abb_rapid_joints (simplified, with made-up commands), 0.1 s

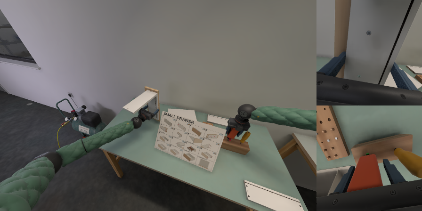R joints 99 75 -124 109 -97 64 56, 643 -530 153, 0 0 -100, -36 -93 0, 64. L joints 41 36 -66 95 -54 -17 -72, 891 41 181, 82 -58 0, -58 -82 4, 100. Torso joints 831. Base. Camera 151 -4 802, 78 0 -62, 0 -100 0
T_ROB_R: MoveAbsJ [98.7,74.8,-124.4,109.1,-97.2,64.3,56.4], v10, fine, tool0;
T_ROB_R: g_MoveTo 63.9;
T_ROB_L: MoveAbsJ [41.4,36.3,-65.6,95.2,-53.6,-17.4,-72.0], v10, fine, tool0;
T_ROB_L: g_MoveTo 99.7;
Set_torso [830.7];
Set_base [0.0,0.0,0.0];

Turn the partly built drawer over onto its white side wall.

T_ROB_L: MoveAbsJ [40.7,36.3,-63.9,96.3,-49.9,-17.5,-68.7], v100, fine, tool0;
T_ROB_L: g_MoveTo 89.7;
